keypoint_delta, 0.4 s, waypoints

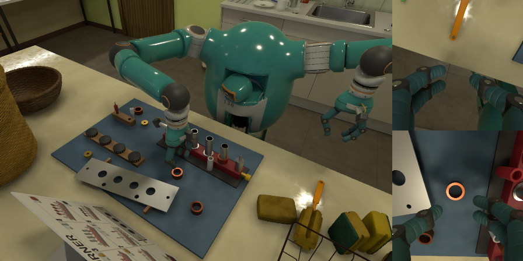R -40 585 511, 1 100 1, 47 -1 89, 41, tips 0 -29 145, 12 28 147, -12 29 146. L 438 493 541, 0 100 0, -96 0 28, 32, tips 0 25 145, 12 -24 147, -12 -24 147. Base. Camera 683, 2 67 74, 100 -2 0

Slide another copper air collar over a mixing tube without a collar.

R492526498497499506500499494t500500500i500500500m500500500 L500500500496499502505499499t500500500i500500500m500500500 B500500500
